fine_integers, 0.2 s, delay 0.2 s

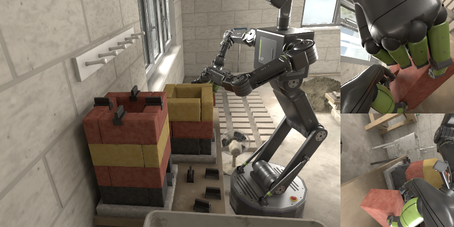R 347 -228 181, 56 -2 -83, 6 100 1, 31, tips 15 15 125, 16 78 125, 6 44 63, -10 43 56, -22 42 51. L 450 -231 174, 42 -2 -91, 5 100 0, 31, tips 17 -15 124, 16 -79 126, 6 -45 63, -10 -42 56, -22 -42 51. Base. Camera 888 1246 813, -16 -88 -44, -98 21 -7
34696,-22772,18082,748,25404,-87,3149,1499,1493,12456,1574,7834,12549,620,4450,6308,-983,4320,5593,-2189,4188,5057,45029,-23096,17399,722,27119,-126,3138,1659,-1535,12447,1593,-7885,12556,647,-4461,6309,-989,-4206,5607,-2168,-4181,5085,0,0,0

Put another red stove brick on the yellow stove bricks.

36122,-22406,23192,-716,25969,344,1645,1473,4600,11655,1851,4748,11725,621,4458,6310,-993,4342,5589,-2154,4190,5047,46353,-21616,22926,-770,27749,103,1633,1666,-4540,11646,1890,-4681,11645,647,-4463,6300,-1039,-4159,5658,-2104,-4102,5145,15,15,0
